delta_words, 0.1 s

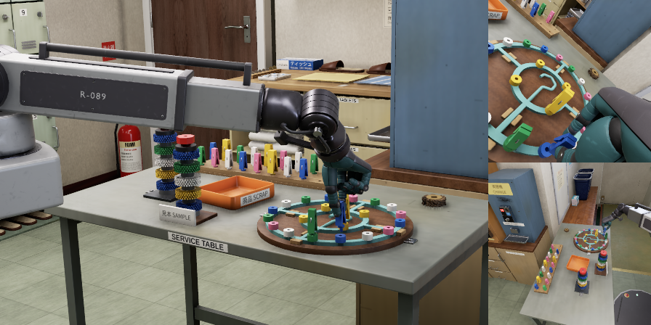R 170 451 1444, -1 100 -1, 55 1 83, 0, tips 15 35 123, 16 60 122, 7 33 70, -8 29 64, -17 31 56. Base. Camera 542, -1 24 97, 100 3 0

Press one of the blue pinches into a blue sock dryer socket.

R away 1 tipaway 0t502516494i502488497m500499500r500499500l501499501 B500500500
